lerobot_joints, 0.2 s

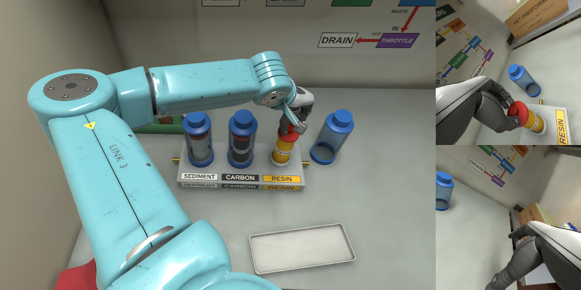R joints 95 37 -90 123 53 -88 87, 460 -105 258, 0 0 -100, 100 0 0, 96, tips 15 -12 123, 21 106 124, 4 106 125. L joints 82 74 -89 112 64 -48 32, 490 328 188, 0 0 -100, -96 27 0, 28, tips 15 -25 124, 21 -67 125, 4 -68 125. Torso joints 354. Base. Camera 71 256 671, 48 32 -82, 53 -85 -2
{"right_j1.pos": 94.9, "right_j2.pos": 36.5, "right_j3.pos": -89.6, "right_j4.pos": 123.5, "right_j5.pos": 52.9, "right_j6.pos": -88.4, "right_j7.pos": 87.3, "right_grip.pos": 100, "right_thumb_x.pos": 15.0, "right_thumb_y.pos": -12.0, "right_thumb_z.pos": 123.1, "right_index_x.pos": 21.2, "right_index_y.pos": 105.6, "right_index_z.pos": 124.3, "right_middle_x.pos": 4.0, "right_middle_y.pos": 106.3, "right_middle_z.pos": 125.3, "left_j1.pos": 82.4, "left_j2.pos": 73.9, "left_j3.pos": -88.6, "left_j4.pos": 112.4, "left_j5.pos": 63.8, "left_j6.pos": -47.8, "left_j7.pos": 31.6, "left_grip.pos": 29, "left_thumb_x.pos": 15.2, "left_thumb_y.pos": -24.8, "left_thumb_z.pos": 124.4, "left_index_x.pos": 21.5, "left_index_y.pos": -67.2, "left_index_z.pos": 125.3, "left_middle_x.pos": 3.9, "left_middle_y.pos": -67.9, "left_middle_z.pos": 125.2, "t1.pos": 353.6, "forward.pos": 0.0, "left.pos": 0.0, "turn_left.pos": 0.0}

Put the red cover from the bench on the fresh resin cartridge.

{"right_j1.pos": 94.9, "right_j2.pos": 36.5, "right_j3.pos": -89.6, "right_j4.pos": 123.5, "right_j5.pos": 52.9, "right_j6.pos": -88.4, "right_j7.pos": 87.3, "right_grip.pos": 100, "right_thumb_x.pos": 15.0, "right_thumb_y.pos": -12.0, "right_thumb_z.pos": 123.1, "right_index_x.pos": 21.2, "right_index_y.pos": 105.6, "right_index_z.pos": 124.3, "right_middle_x.pos": 4.0, "right_middle_y.pos": 106.3, "right_middle_z.pos": 125.3, "left_j1.pos": 82.4, "left_j2.pos": 73.9, "left_j3.pos": -88.6, "left_j4.pos": 112.4, "left_j5.pos": 63.8, "left_j6.pos": -47.8, "left_j7.pos": 31.6, "left_grip.pos": 23, "left_thumb_x.pos": 15.2, "left_thumb_y.pos": -30.7, "left_thumb_z.pos": 123.3, "left_index_x.pos": 21.3, "left_index_y.pos": -63.6, "left_index_z.pos": 125.1, "left_middle_x.pos": 3.9, "left_middle_y.pos": -65.5, "left_middle_z.pos": 125.1, "t1.pos": 353.6, "forward.pos": 0.1, "left.pos": -0.1, "turn_left.pos": 0.0}
